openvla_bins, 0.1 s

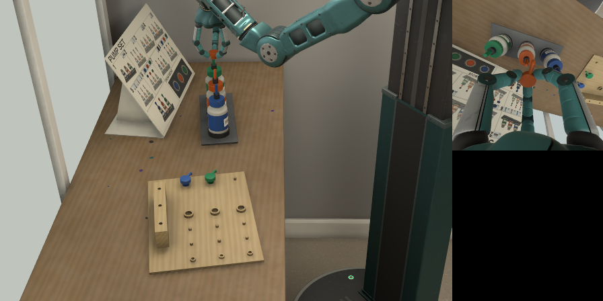R -38 -293 1961, 4 83 56, -18 56 -81, 22, tips 0 -19 151, 17 10 152, -17 10 151. Base. Camera 1094, -5 -83 -56

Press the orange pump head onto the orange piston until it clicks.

128 128 128 128 128 128 32 128 128 128 128 128 128 128 128 128 128 128 128
